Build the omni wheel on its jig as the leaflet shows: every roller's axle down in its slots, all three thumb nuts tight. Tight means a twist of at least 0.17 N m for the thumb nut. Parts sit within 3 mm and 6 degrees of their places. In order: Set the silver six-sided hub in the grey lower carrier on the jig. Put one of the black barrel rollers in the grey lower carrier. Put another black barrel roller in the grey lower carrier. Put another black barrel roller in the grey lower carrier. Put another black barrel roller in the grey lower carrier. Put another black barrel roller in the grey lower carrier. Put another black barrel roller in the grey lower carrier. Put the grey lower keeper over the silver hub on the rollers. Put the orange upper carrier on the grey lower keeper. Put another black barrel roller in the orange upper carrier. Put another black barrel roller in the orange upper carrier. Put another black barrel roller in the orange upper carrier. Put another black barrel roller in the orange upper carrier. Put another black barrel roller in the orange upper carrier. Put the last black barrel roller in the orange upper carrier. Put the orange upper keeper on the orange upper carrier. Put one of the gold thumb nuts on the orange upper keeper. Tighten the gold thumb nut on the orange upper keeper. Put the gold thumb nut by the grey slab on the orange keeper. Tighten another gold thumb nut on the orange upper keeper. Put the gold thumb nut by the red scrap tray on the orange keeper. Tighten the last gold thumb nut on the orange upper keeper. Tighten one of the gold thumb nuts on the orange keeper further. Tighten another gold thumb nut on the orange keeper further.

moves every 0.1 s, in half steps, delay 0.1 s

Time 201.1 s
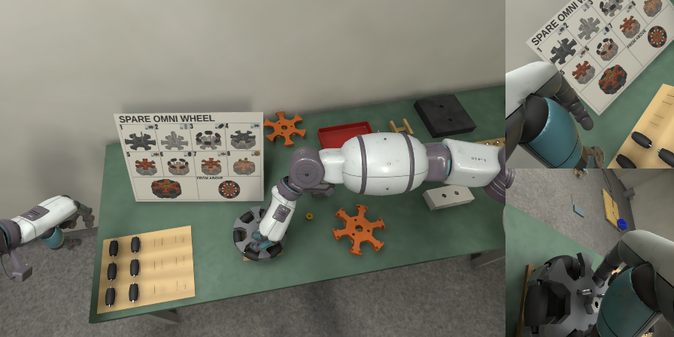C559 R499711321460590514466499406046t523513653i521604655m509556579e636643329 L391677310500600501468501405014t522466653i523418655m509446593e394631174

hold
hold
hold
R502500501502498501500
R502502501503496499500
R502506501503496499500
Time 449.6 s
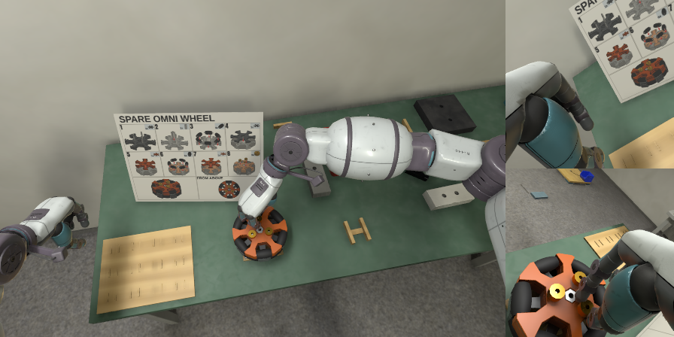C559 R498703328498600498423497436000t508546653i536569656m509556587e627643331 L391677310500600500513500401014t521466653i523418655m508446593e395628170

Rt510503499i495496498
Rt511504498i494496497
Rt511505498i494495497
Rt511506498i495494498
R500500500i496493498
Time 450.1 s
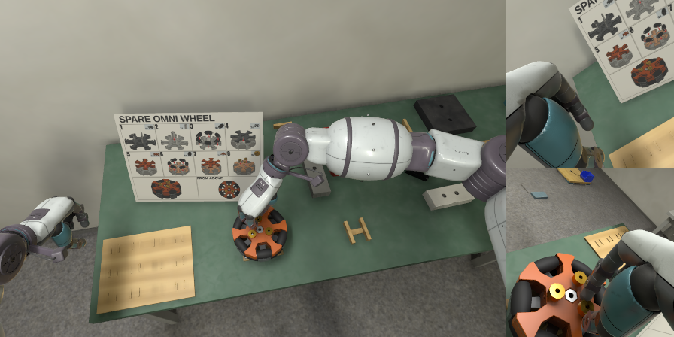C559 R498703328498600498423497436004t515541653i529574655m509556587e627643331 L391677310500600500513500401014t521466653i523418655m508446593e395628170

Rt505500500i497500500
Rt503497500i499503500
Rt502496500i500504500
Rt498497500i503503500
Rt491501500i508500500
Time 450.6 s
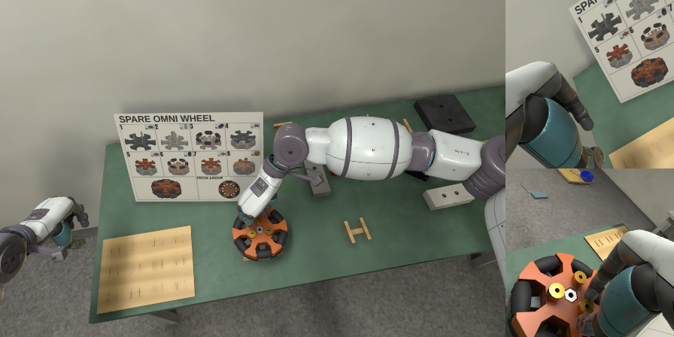C559 R498703328498600498423497436010t521536653i524578655m509556587e627643331 L391677310500600500513500401014t521466653i523418655m508446593e395628170

Rt486505500i513495500
Rt487508500i513492500
Rt493508499i507492499
Rt501508499i500492498
Rt506509499i495492498
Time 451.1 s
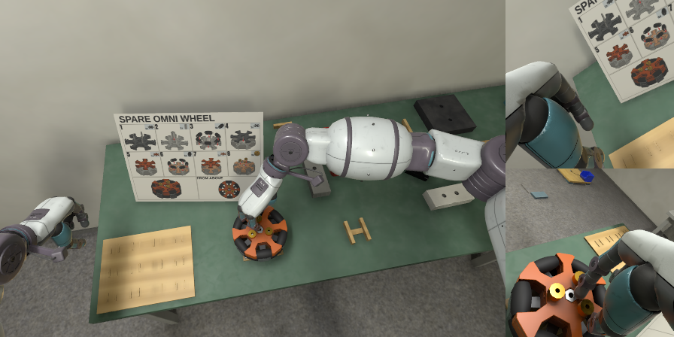C559 R498703328498600498423497436001t505542653i540572655m509556587e627643331 L391677310500600500513500401014t521466653i523418655m508446593e395628170

Rt507508499i494492498
Rt507504500i495495499
Rt508504500
Rt509503500i496495498
Rt509504499i495495497
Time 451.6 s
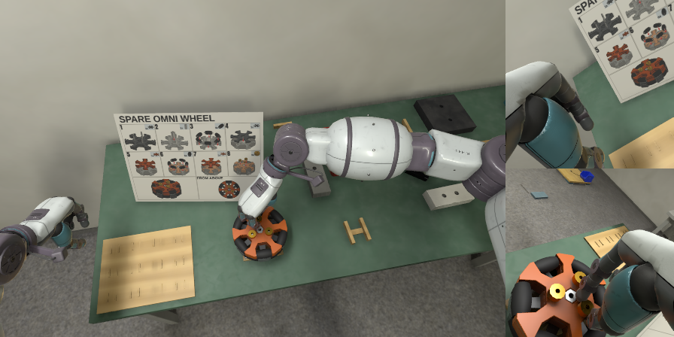C559 R498703328498600498423497436000t508545653i536571656m509556587e627643331 L391677310500600500513500401014t521466653i523418655m508446593e395628170

Rt510504498i494495497
Rt510505498i494495497
Rt510506498i495494498
Rt509507498i496493498
hold
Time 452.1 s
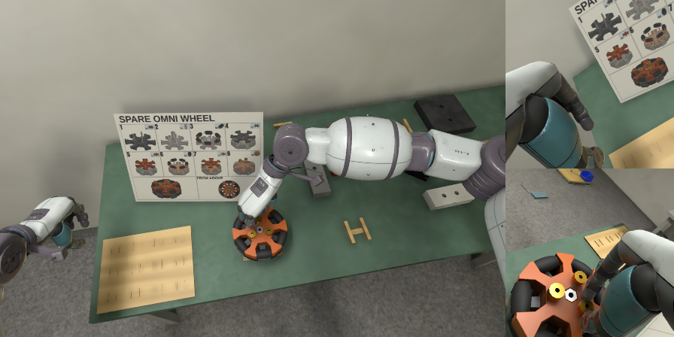C559 R497703328498600498423497436004t517541653i527575655m509556587e626643331 L391677310500600500513500401014t521466653i523418655m508446593e395628170

Rt503498500i498502500
Rt501495500i499505500
Rt500496500i501504500
Rt494498500i506502500
Rt488503500i511497500
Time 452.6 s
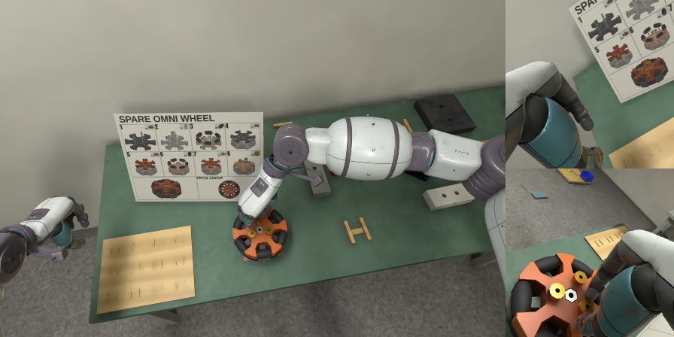C559 R498703328498600498423497436011t521536653i524579655m509556587e627643331 L391677310500600500513500401014t521466653i523418655m508446593e395628170

Rt485507500i513493500
Rt490509499i509492499
Rt498509499i503492499
Rt505509499i497492498
Rt508508499i495491498
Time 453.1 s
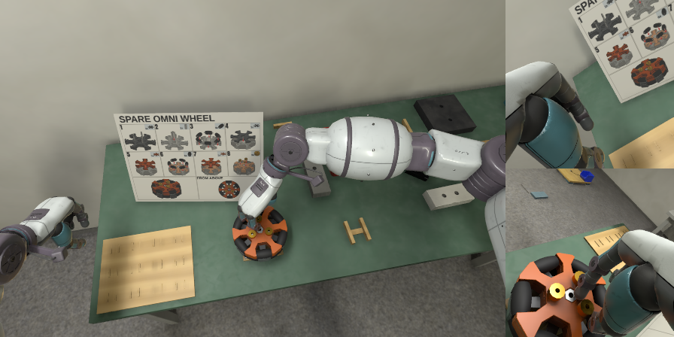C559 R498703328498600498423497436000t506546653i539570655m509556587e627643331 L391677310500600500513500401014t521466653i523418655m508446593e395628170

Rt507504500i496495499
Rt507503500i496495499
Rt508503500i496496498
Rt508503499i495496498
Rt510503499i495496498
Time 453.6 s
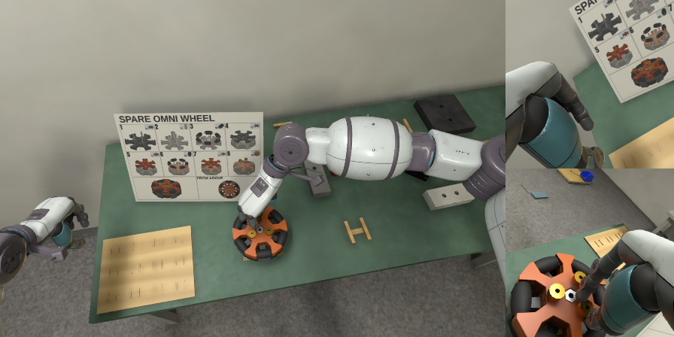C559 R498703328498600498423497436000t509545653i535570655m509556587e627643331 L391677310500600500513500401014t521466653i523418655m508446593e395628170

Rt511504498i494496497
Rt511505498i494495497
Rt511506498i495494498
Ri497493498
Rt504499500i498501500
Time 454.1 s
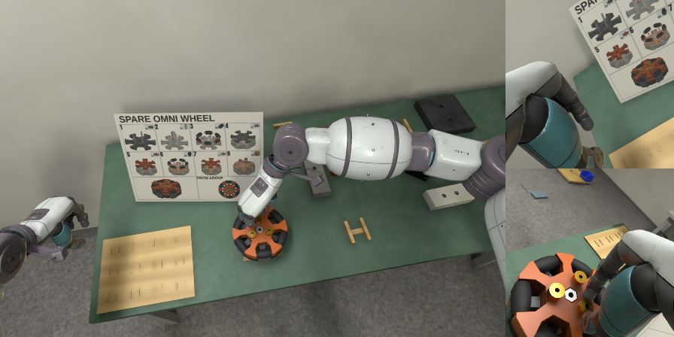C559 R497703328498600498423497436005t518540653i526575655m509556587e626643331 L391677310500600500513500401014t521466653i523418655m508446593e395628170

Rt502496500i499503500
Rt501496500i500504500
Rt497498500i504502500
Rt491502500i510499500
Rt486506500i513495500
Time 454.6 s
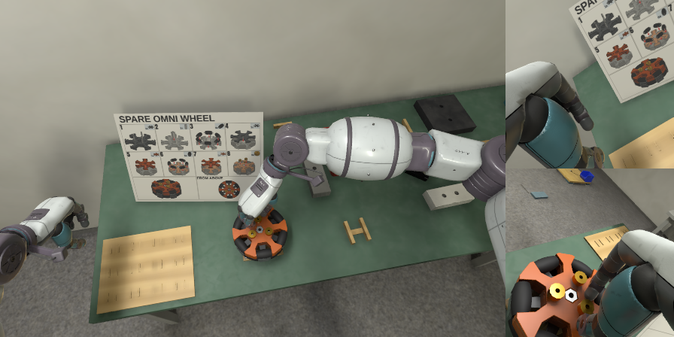C559 R498703328498600498423497436011t520536653i525579655m509556587e627643331 L391677310500600500513500401014t521466653i523418655m508446593e395628170

Rt487508500i511493500
Rt494508499i505492499
Rt502508499i499492498
Rt507509499i495491498
Rt508505500
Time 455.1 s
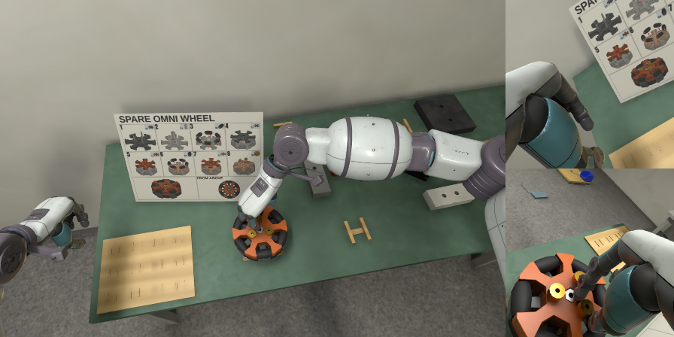C559 R498703328498600498423497436000t506545653i539570655m509556587e627643331 L391677310500600500513500401014t521466653i523418655m508446593e395628170

Rt507504500i496494499
Rt508504500i496495498
Rt509503499i495495497
Rt510503499i495495498
Rt511504498i494495497
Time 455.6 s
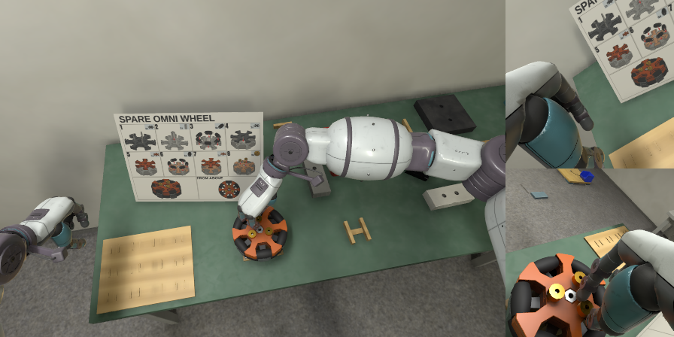C559 R497703328498600498423497436000t510545653i535572655m509556587e626643331 L391677310500600500513500401014t521466653i523418655m508446593e395628170

Rt510505498i494494497
Rt510506498i495494497
Rt509507498i496493498
Rt504499500i496500500
Rt502497500i498503500
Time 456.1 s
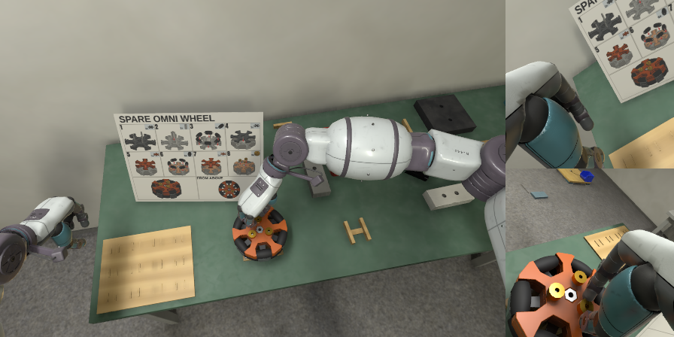C559 R497703328498600498423497436005t519540653i525575655m509556587e626643331 L391677310500600500513500401014t521466653i523418655m508446593e395628170

Rt501495500i500504500
Rt499497500i503503500
Rt493500500i508501500
Rt487504500i512496500
Rt486508500i513493500
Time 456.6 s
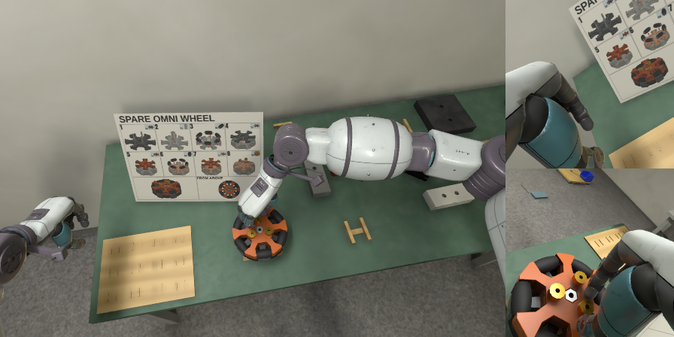C559 R498703328498600498423497436011t516536653i530579655m509556587e627643331 L391677310500600500513500401014t521466653i523418655m508446593e395628170

Rt491508500i507492500
Rt499508499i501492499
Rt506509499i496491498
Rt508509499i495492498
Rt507504500i496495499
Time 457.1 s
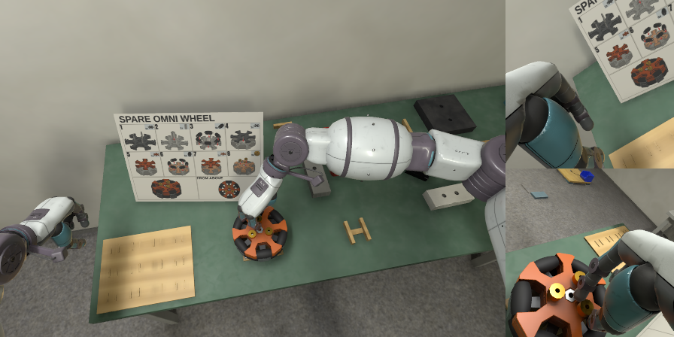C559 R498703328498600498423497436000t507547653i538569655m509556587e627643331 L391677310500600500513500401014t521466653i523418655m508446593e395628170

Rt507503500
Rt508503499i496496498
R500502500t509503499i495496498
Rt510503498i494496497
Rt511504498i494496497
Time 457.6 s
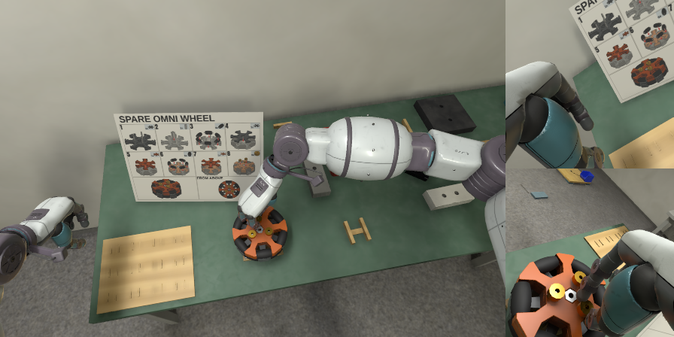C559 R497703328498600498423497436000t511544653i533572656m509556587e627643331 L391677310500600500513500401014t521466653i523418655m508446593e395628170

Rt511505498i494495497
Rt510507498i495494498
Rt509508498
Rt504499500i498501500
Rt502496500i499504500
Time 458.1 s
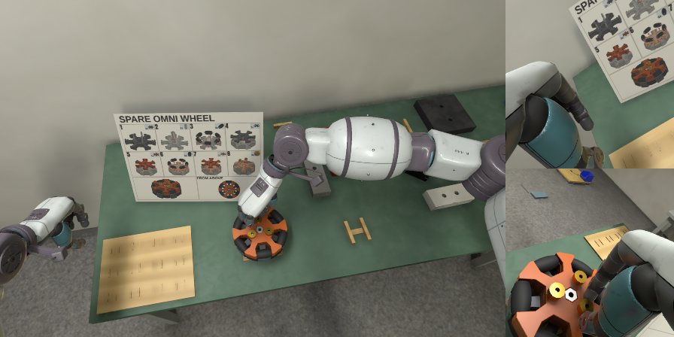C559 R497703328498600498423497436006t519540653i524576655m509556587e627643331 L391677310500600500513500401014t521466653i523418655m508446593e395628170

Rt501496500i501504500
Rt496498500i505502500
Rt489502500i511498500
Rt485507500i513494500
Rt488508500i511492500
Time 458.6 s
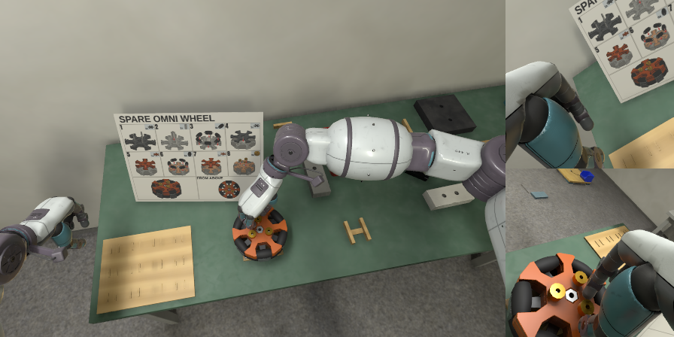C559 R498703328498600498423497436011t516536653i530579655m509556587e627643331 L391677310500600500513500401014t521466653i523418655m508446593e395628170

Rt496508499i504492499
Rt504509499i498492498
Rt508509499i494491498
Rt508505500i495494499
hold
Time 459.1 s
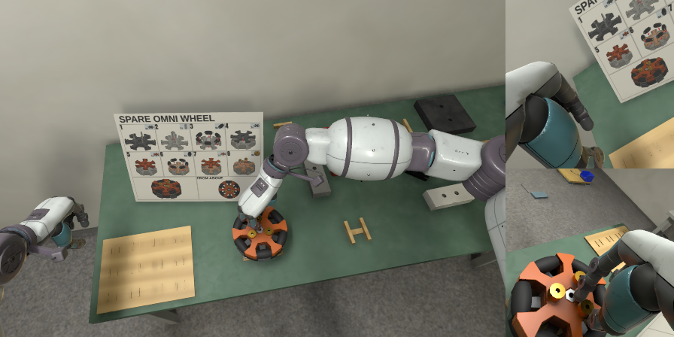C559 R498703328498600498423497436000t507546653i538569655m509556587e627643331 L391677310500600500513500401014t521466653i523418655m508446593e395628170

Rt507504500i497495498
Rt508504500i497495498
Rt508504499i496495497
Rt508504499
Rt508505499i496494498
